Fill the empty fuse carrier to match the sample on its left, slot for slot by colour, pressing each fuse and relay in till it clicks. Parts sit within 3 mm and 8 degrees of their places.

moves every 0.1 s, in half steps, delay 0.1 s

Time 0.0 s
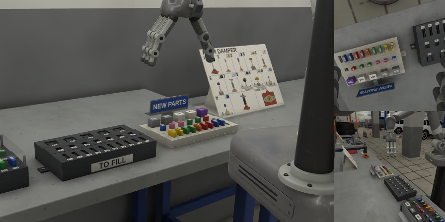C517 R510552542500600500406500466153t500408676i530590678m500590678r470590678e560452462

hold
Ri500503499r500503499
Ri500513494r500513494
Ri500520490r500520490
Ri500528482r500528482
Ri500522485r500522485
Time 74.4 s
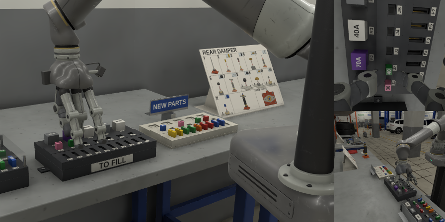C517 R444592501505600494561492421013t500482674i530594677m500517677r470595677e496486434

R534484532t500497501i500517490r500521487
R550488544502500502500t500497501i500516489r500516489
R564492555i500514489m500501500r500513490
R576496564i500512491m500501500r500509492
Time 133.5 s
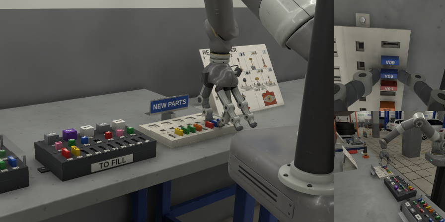C517 R541603566501600499561499421026t500473676i530625657m500522679r470625657e525483484

Rt500531485i500493506m500454472r500493506
R500500500t500535482i500491508m500450468r500493506
R500496500t500535482i500492506r500492506
R500484500t500534483i500492506m500450469r500492506
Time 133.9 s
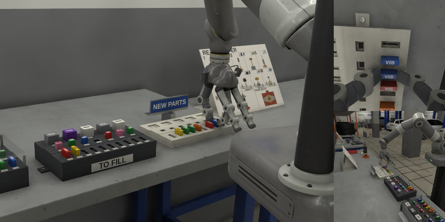C517 R541603566501600499561499421022t500476675i530618663m500520677r470618662e525483484

R500470500i500493505r500492506
R495456497i500497502r500492505
R486444489r500492505
R475444476
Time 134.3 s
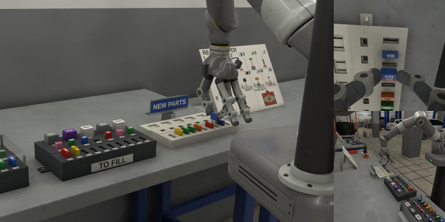C517 R540596566501600499561499421022t500476674i530606671m500521677r470608670e525480482

R457458464r500493504
R440474450
R426488438
R419496431r500497502
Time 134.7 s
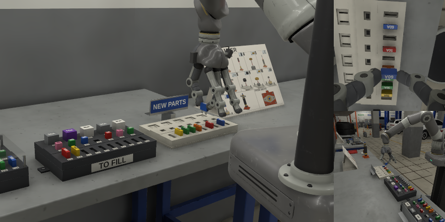C517 R529587557500600500561499421022t500476674i530605672m500521677r470601674e523473471

R417498430
R419500431498500500500
R419500431r500500499
R419500431498500500500
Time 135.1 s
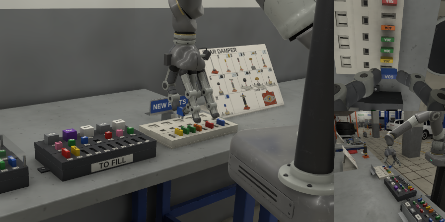C517 R513587543501600499561499421022t500476674i530605672m500521677r470599675e518469457

R417500430
R417500430498500500500r500497501e486496454
R417500430
R419500431498500500500
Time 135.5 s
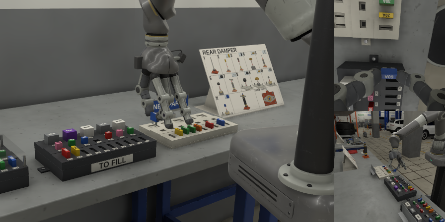C517 R492587525501600499561498421022t500476674i530605672m500521677r470598675e514468445

R419500431
R419500431
R419500431498500500500
R419500433
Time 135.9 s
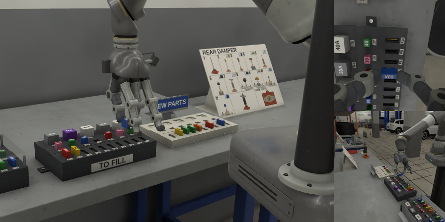C517 R474587510502600498561497421022t500476674i530605672m500521677r470596676e510469435

R421500433
R431502442
R447506453
R462514467498498500500
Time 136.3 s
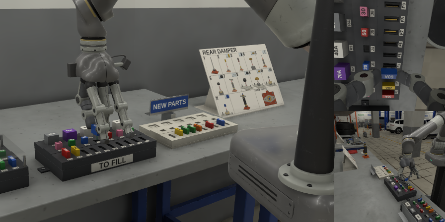C517 R457587496502600498561497421022t500476674i530605672m500521677r470596676e506473426

R478518481
R490522492
R497520497
R500514500
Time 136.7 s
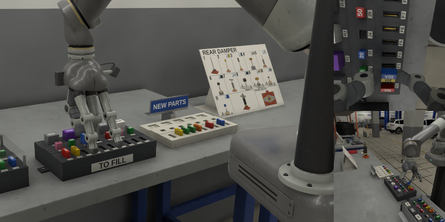C517 R453592492503600497561496421022t500476674i530605672m500521677r470596676e503476424

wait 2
R500500500
hold
R500502500
R502504500
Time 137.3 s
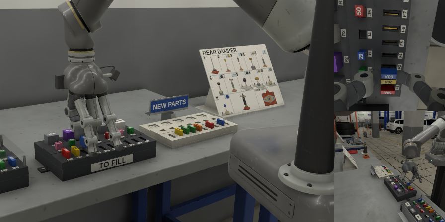C517 R453593492502600497561496421022t500476674i530605672m500521677r470596676e502477424

R502508500
R500512500
R500512500
R502510500
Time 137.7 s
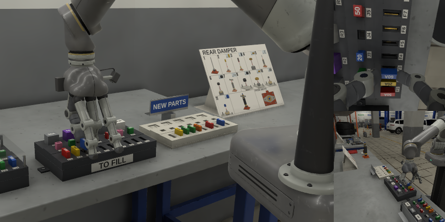C517 R453595492503600497561496421022t500476674i530605672m500521677r470596676e502478424

R502506500
hold
hold
R500516500
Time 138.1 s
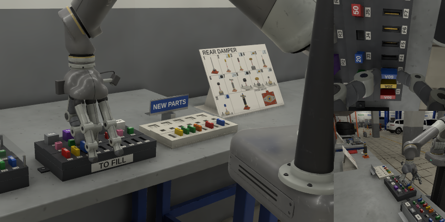C517 R453596492502600497561496421022t500476674i530605672m500521677r470596676e501478425

R500526500
R502522500
hold
R500504500
